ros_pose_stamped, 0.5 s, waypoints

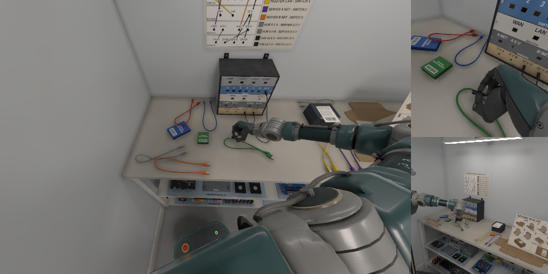R 456 -321 31, 7 44 -89, 99 -15 1, 0, tips 18 35 106, 19 55 108, 7 44 65, -10 41 58, -21 40 52. Base. Camera 119 -33 633, 53 -21 -82, -37 -93 0
pose: {position: {x: 0.4561, y: -0.3214, z: 0.0305}, orientation: {x: -0.738, y: -0.635, z: -0.177, w: 0.147}}
gripper: {position: 0.0000}
thumb: {thumb_x: 0.0176, thumb_y: 0.0353, thumb_z: 0.1062}
index: {index_x: 0.0187, index_y: 0.0549, index_z: 0.1080}
middle: {middle_x: 0.0065, middle_y: 0.0439, middle_z: 0.0647}
ring: {ring_x: -0.0096, ring_y: 0.0407, ring_z: 0.0577}
little: {little_x: -0.0212, little_y: 0.0396, little_z: 0.0524}
base: {forward: 0.0000, left: 0.0000, turn_left: 0.000}

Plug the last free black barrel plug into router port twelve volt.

pose: {position: {x: 0.4568, y: -0.3195, z: 0.0299}, orientation: {x: -0.737, y: -0.635, z: -0.178, w: 0.148}}
thumb: {thumb_x: 0.0181, thumb_y: 0.0400, thumb_z: 0.1038}
index: {index_x: 0.0195, index_y: 0.0503, index_z: 0.1057}
middle: {middle_x: 0.0065, middle_y: 0.0448, middle_z: 0.0629}
ring: {ring_x: -0.0102, ring_y: 0.0436, ring_z: 0.0556}
little: {little_x: -0.0215, little_y: 0.0415, little_z: 0.0510}
base: {forward: 0.0001, left: 0.0000, turn_left: 0.000}
